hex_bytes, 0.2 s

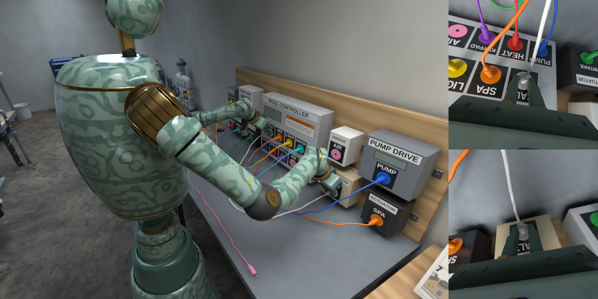R 368 583 702, 47 84 25, -47 0 88, 20. L 188 484 1047, 61 72 34, -47 -2 88, 19. Base. Camera 655, -3 48 88, 100 6 0

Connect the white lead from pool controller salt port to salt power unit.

8278017F880C7D0808D218287FE7F3800800800D2D800800800
